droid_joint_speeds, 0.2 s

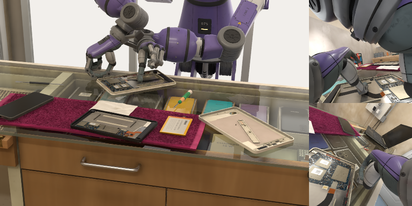R joints 134 38 -124 97 65 -87 124, 574 -266 -3, 3 -6 -100, 47 -88 7, 0, tips 18 40 106, 20 51 108, 7 44 67, -10 42 59. L joints 83 -9 -79 75 144 102 -71, 609 -108 46, 82 7 -57, -45 -54 -71, 49, tips 13 -2 120, 15 -89 124, 6 -43 74, -10 -40 66. Torso joints 421. Camera 1964 187 538, -90 -18 -39, -20 98 2

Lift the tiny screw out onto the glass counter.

[-0.01, 0.00, 0.00, 0.01, -0.01, 0.00, 0.01, 1.00, 0.000, 0.000, 0.000, 0.000, 0.000, 0.000, 0.000, 0.000, 0.000, 0.000, 0.000, 0.000, 0.00, 0.00, 0.00, 0.00, 0.00, 0.00, 0.00, 0.38, 0.000, 0.000, 0.000, 0.000, 0.000, 0.000, 0.000, 0.000, 0.000, 0.000, 0.000, 0.000, 0.000]
